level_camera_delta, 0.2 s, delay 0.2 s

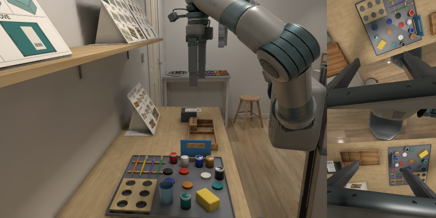R 274 65 1191, 0 100 -1, -32 0 -95, 128. L 107 150 803, 0 100 -1, 32 1 95, 128. Base. Camera 627, -1 30 95, 100 4 0

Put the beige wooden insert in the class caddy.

R500499493501500500500 L500501494501500500500 B475600594
